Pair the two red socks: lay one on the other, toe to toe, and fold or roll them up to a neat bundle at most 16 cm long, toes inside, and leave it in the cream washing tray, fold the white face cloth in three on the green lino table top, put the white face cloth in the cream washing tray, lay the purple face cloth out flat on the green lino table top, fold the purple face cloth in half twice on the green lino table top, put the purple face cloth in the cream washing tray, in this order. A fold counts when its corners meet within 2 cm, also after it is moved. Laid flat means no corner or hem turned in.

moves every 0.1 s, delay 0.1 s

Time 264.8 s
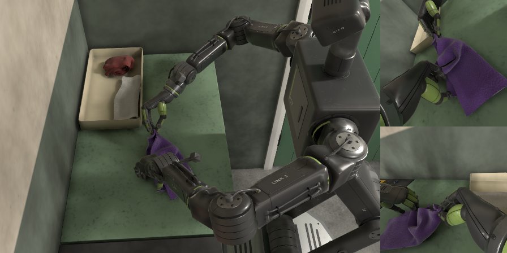C547 R465756482500567426400495495000t516539623i522552625m502547626r488547622l472549609e542721575 L469767442493600498543501410036t515479624i521429625m504427625r488427622l472425609e518690362

hold
L502499499i501497501
L502496500t501498501i501496501
L504496501
L505498502t501500500
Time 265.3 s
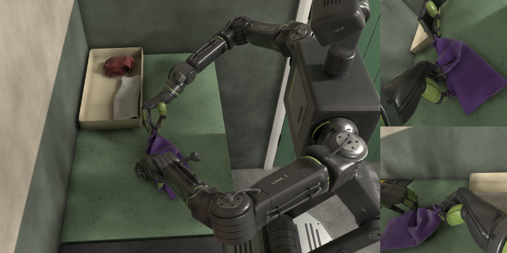C547 R465756482500567426400495495000t516539623i522552625m502547626r488547622l472549609e542721575 L469767442493600498542501409036t515478625i521427626m504427625r488427622l472425609e518690362

L504502501t500501500i500501500
L502505501
Li500502500
L502503499i500501500
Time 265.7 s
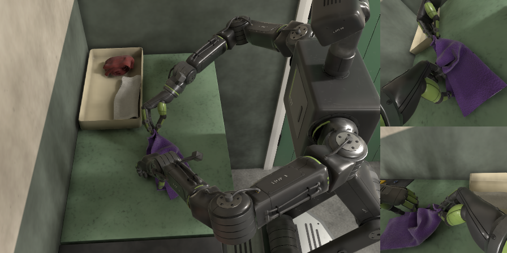C547 R465756482500567426400495495000t516539623i522552625m502547626r488547622l472549609e542721575 L470767443493600498542501409037t515479625i521427625m504427625r488427622l472425609e518690362

Li500501500
Lt500499499
Lt500493499i500505500m500505500r500506500l500506500
L501503499t500494500
L501503500500500500500i500505500m500505500r500506500l501506500
L501503500t500496500i500506500m500505500r500506500l501505500
